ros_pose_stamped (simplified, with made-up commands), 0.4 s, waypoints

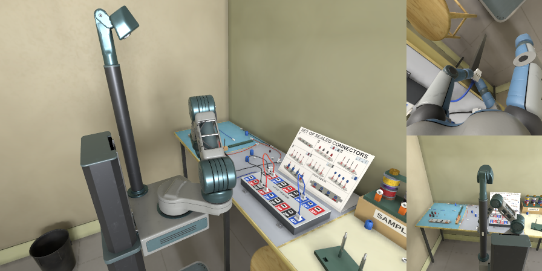R 352 191 -17, 29 -1 -96, 4 100 0, 13, tips 0 -16 157, 111 0 148, 0 16 158, -110 0 149. Base. Camera -129 -678 731, 39 83 -40, 89 -45 -5
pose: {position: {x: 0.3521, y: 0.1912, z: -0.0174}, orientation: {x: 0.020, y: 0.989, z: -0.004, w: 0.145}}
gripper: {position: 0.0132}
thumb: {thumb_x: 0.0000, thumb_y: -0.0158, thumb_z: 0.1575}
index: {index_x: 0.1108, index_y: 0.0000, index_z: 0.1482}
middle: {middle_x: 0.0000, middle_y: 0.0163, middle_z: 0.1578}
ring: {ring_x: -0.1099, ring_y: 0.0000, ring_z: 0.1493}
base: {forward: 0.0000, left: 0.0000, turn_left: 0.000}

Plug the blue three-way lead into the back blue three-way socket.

pose: {position: {x: 0.3496, y: 0.1919, z: -0.0137}, orientation: {x: 0.021, y: 0.990, z: -0.003, w: 0.136}}
gripper: {position: 0.0000}
thumb: {thumb_x: 0.0000, thumb_y: -0.0003, thumb_z: 0.1490}
index: {index_x: 0.1109, index_y: 0.0000, index_z: 0.1481}
middle: {middle_x: 0.0000, middle_y: -0.0082, middle_z: 0.1433}
ring: {ring_x: -0.1106, ring_y: 0.0000, ring_z: 0.1488}
